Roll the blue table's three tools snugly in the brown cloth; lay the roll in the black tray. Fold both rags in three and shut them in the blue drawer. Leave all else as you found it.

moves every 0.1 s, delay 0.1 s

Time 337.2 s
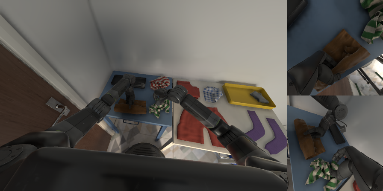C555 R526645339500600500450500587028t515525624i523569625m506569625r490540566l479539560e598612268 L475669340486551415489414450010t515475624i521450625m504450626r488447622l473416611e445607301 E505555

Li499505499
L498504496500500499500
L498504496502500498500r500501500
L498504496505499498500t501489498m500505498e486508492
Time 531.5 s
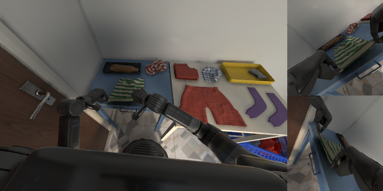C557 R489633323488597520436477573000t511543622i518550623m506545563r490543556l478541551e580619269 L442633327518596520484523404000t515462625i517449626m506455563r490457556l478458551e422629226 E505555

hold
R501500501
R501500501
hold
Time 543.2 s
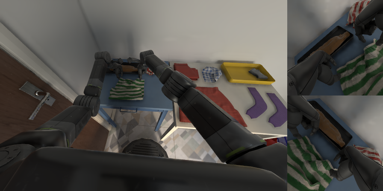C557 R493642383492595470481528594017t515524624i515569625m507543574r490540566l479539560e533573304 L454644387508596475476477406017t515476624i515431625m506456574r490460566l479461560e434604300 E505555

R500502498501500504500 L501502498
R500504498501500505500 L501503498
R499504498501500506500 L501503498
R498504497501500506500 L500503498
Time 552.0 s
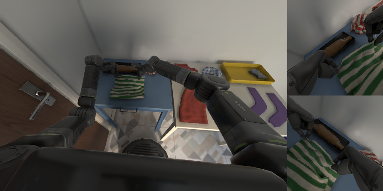C557 R491637378474596490477504597000t512541624i517550625m507545563r490543556l478541551e567578305 L448637382516598491477495403000t515460625i516447626m506455563r490457556l478458551e428612290 E505555

R501495498503500501500 L497494497503499499500
R501495497503500501500t509535481 L497494498503499499500
hold
R501498498501500500500
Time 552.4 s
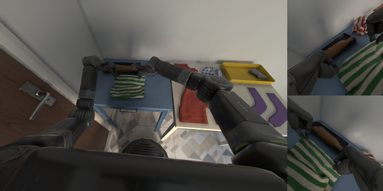C557 R491635377473596494477500597000t510543624i517549625m507545563r490543556l478541551e570578305 L447635382517598496478500402000t515460625i516447626m506455563r490457556l478458551e427614288 E505555

hold
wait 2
R501497496502500500500 L500496493502500500500
R500496492504500500500 L499494488504500500500e500510488
R500495489505500500500 L499493484505500499500
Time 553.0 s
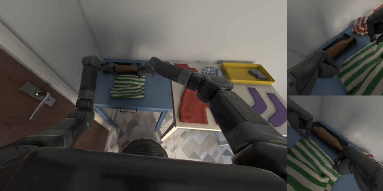C557 R491635377473596495477499597000t510543624i517549625m507545563r490543556l478541551e570578305 L447634381517598497478501403000t515460625i516447626m506455563r490457556l478458551e427614287 E505555

R499495489505500499500 L499492484505500499500
R499495490505500499500e507499498 L499492485505500499500
R499496490505500500500e507500498 L499493485505499499500
R500497490506500501500 L499495485506499499500
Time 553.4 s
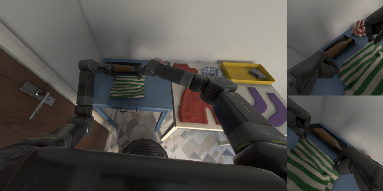C557 R491634373474597501477493597000t510543623i517549625m507545563r490543556l478541551e574579304 L446632376518598503478508403000t515460625i516447626m506455563r490457556l478458551e426618281 E505555

R500498489506501501500 L499496485506499499500
R500498489506501501500 L500497485506499499500
R499498490506500502500 L500496485506498499500
R500499490506500502500 L499497484506498499500
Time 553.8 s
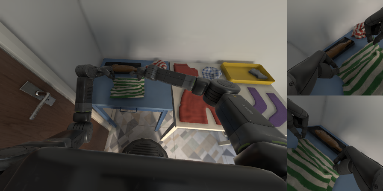C557 R490633370473596509478485596000t510543623i517549625m507545563r490543556l478541551e577581302 L446630371520597512480516403000t515460625i516447626m506455563r490457556l478458551e425622273 E505555

R500499490506500502500 L499497485506498499500
R500500488506500501500 L499500484506499499500
R501502487506500501500t513529485 L499502484506499499500
R501503487506500501500t513524488i505481486 L499503483506498499500
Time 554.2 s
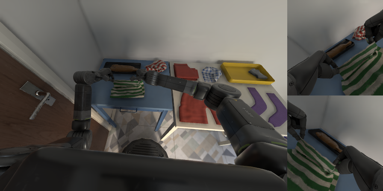C557 R489633367471594517478476595000t506553619i520535619m506546562r490543556l478541551e580585300 L445630365521596520482524405000t515460625i516447626m506455563r490457556l478458551e425626265 E505555

R501503487507500502500i504483487e507512491 L499503483507498499500
R501502486507500502500 L498503483507498499500
R501503486507500502500 L498504484507498499500
R501504487506500501500 L498506485506498499500
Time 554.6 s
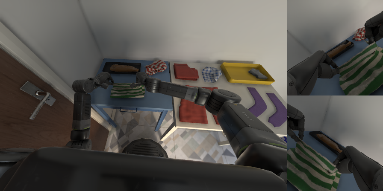C557 R489634362469592525478468592000t506555618i520534618m506547562r490543556l478541551e582590297 L445631360522593529485533407000t515460625i516447626m506455563r490457556l478458551e426629254 E505555

R501505489506500501500 L498507486506498499500
R501505490506500501500 L498509487506499500500
R501506490506500502500 L499509487506499500500e498501473
R501506490506500502500 L499509488506498500500e494499473
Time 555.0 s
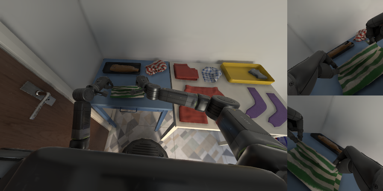C557 R489636358468589532479460589000t506555618i520534618m506547562r490543556l478541551e584596293 L444634355522590537488540409000t515461626i516447626m506455563r490457556l478458551e427631244 E505555

R501506490506500501500 L498509488506498499500e493498474
R501508491506500501500 L498511489507498499500e497498475
R501510493506500501500 L499513491507498500500
R502512494506500502500 L499514492506497500500
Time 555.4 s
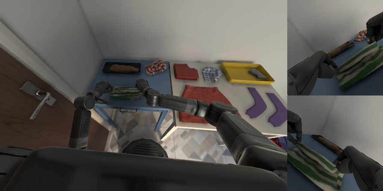C557 R488638355466585539480452585000t506555618i520534618m506547562r490543556l478541551e584601288 L444638350523586545490548413000t515461626i516447626m506455563r490457556l478458551e425630234 E505555

R502511494506500502500 L499513493506497500500
R502508496504500501500 L499509495
hold
hold
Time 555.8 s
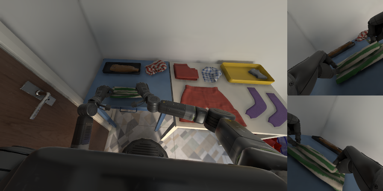C557 R488642352464581545481446582000t506555618i520534618m506547562r490543556l478541551e584607283 L444642348521583552493554416000t515461626i516447626m506455563r490457556l478458551e427630227 E505555

L499500501500500500500
hold
hold
hold
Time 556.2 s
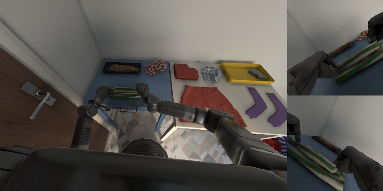C557 R488642353464581546481445581000t506555618i520534618m506547562r490543556l478541551e584607283 L444642348522583552493555417000t515461626i516447626m506455563r490457556l478458551e427630227 E505555

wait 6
R502499500i504484488 L500500500t505461479r500499500
R502499499t512513494i502493495m500498503r500499502l500499501 L501499500t503470486i505528486m500500502r500501502l500501501e495499499
R502499499t508494502i498511504m500497508r500499503l501498505 L502499499t501490495i502508496m500501507r500501504l501501503
R502499499t506486505i496519507m500495509r500498508l501497506 Lt500497498i500501499m500501507r500502508l501502507
R501498498t509477506i495529508m500498510r500498507l501499506 L501499499t500504499i499494500m500500506r500501505l500501504
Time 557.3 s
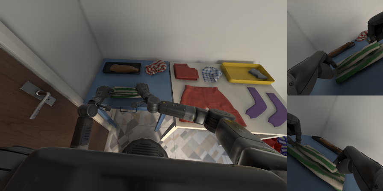C557 R488642352464581546481445582000t505553618i520535618m506545565r490542559l479540554e584607283 L444642347521583552493555417000t516462625i517447626m506456568r490458559l478460553e426629226 E505555

Rt511472505i495535506l500500504 L500498499t499511499i497487499m500500505
R500497498t516466504i496541503m500501503r500500502 Lt500517499i498481499m500500504r500500502l500500502
R501497498t507481501i499521500r500500502 L500498499t500514500
R501497497t500496500i500502500e502497502 L500497499i500493500r500500502
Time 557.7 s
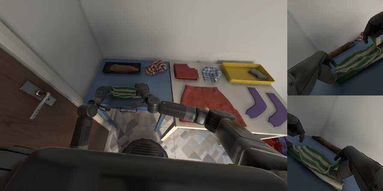C557 R488641351464581546481446582026t518519625i514578625m506544574r490541565l478539559e584607283 L444642347521583552493555416016t515474624i515431625m506456574r490459564l478461558e426629226 E505555

R501497497t497504500i501493501 L499497499r500500502l501500501
R500497497 L499497499i500500501
R500497497t499499500i500501500 L499497498t500502500i500498500
R502497496 L498496497t500503500i500496500l500500501
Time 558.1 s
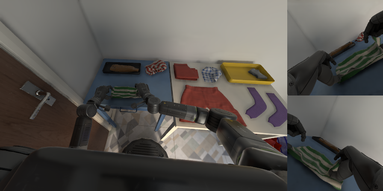C557 R488641350464581546481446582023t516520625i515574626m506544574r490540566l478539559e585606283 L443641347521583552493555416023t515480624i515427625m506456574r490459566l479461559e425629226 E505555

R503496493i500502500 L495496495t500503500i500497500
R503495491 L494495494
R503495490 L493495493
R503495490 L494495493
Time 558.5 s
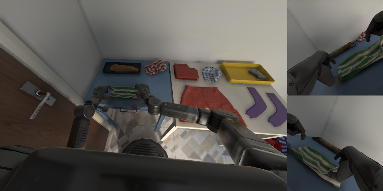C557 R489639348464581546481446582027t515518625i515576626m506544574r490540566l478539559e587606283 L441640345521583552493555417027t515482624i515424625m506456574r490459566l479461560e424628224 E505555

R504495491 L494495493
R505491493 L495492495
R507488495 L495489497
R508485496 L497486499
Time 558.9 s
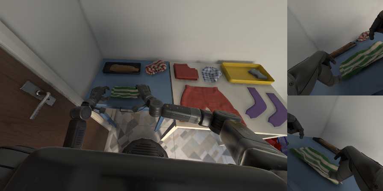C557 R490637344464581546481445582027t515518625i515576626m506544574r490540566l478539559e589606281 L439637342521583552493555416028t515482624i515424625m506456574r490459566l479461560e421627222 E505555

R509485496e510491503 L497486499
R509485496 L497486498
R508486496 L497487498
R505490497 L499491499
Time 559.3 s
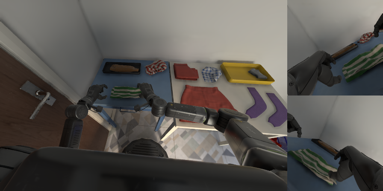C557 R493631342464581546481446582027t515518625i515576626m506544574r490540566l478539559e593603282 L437632342521583552493555416028t515482624i515424625m506456574r490459566l479461560e419627222 E505555

hold
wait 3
R500500500
R500500501 L500500501
hold
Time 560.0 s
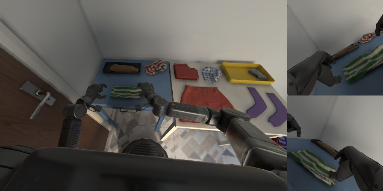C557 R494629342464581546481446582027t515518625i515576626m506544574r490540566l478539559e594602282 L437630342521583552493555416028t515482624i515424625m506456574r490459566l479461560e419626222 E505555

R500500501 L500500501
hold
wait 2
R507502503496503498500t500495500i500504500
R513504506491505496500i500505500
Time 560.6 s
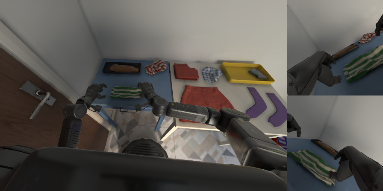C557 R494629342464582546481446582027t515518625i515577626m506544574r490540566l478539559e594602282 L437631342521583552493555416028t515482624i515424625m506456574r490459566l479461560e418626223 E505555

R518505509489507494500
R518505509488507494500t500498500
R518505508488507494500e501487510
R517504508489506495500e501486511
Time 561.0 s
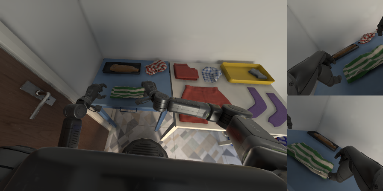C557 R501632345474590536485460590034t515513625i515581626m506544574r490540566l478539559e594599284 L437631342521583552493555416028t515482624i515424625m506456574r490459566l479461560e418626223 E505555

R517505508489506494500
R516507509489507494500
R511509510489507495500
R505513509489506496500
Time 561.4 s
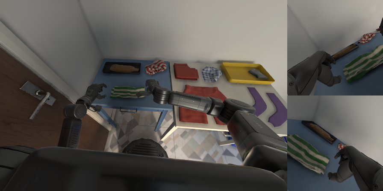C557 R507635348484596523491475596035t515513625i515581626m506544574r490540566l478539559e594594288 L437631342521583552493555416028t515482624i515424625m506456574r490459566l479461560e418626223 E505555

R501514509489506496500
R500514509489505496500
R500515509489505496500
R500515509489505496500
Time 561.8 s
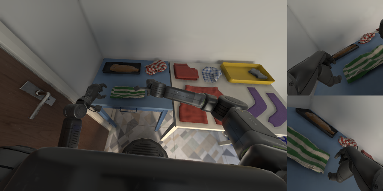C557 R508641351490599510497490599035t515513625i515581626m506544574r490540566l478539559e589594292 L437631342521583552493555416028t515482624i515424625m506456574r490459566l479461560e419626222 E505555

R499512506493504498500
R498509503
R498508500
R497507500
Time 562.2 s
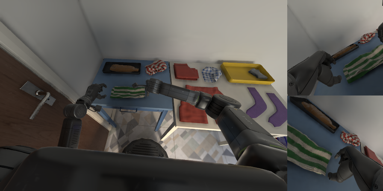C557 R508646352493600502502499600035t515513625i515581626m506544574r490540566l478539559e584594294 L437631342521583552493555416028t515482624i515424625m506456574r490459566l479461560e419626222 E505555

R498505500
hold
hold
hold
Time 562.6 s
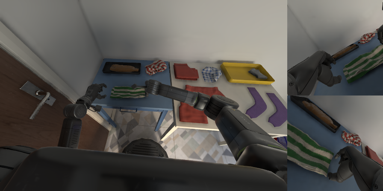C557 R507647352493600502501498600035t515513625i515581626m506544574r490540566l478539559e582595294 L437631342521583552493555416028t515482624i515424625m506456574r490459566l479461560e419626222 E505555

hold
hold
hold
R502499499
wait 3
R500499500e499496502
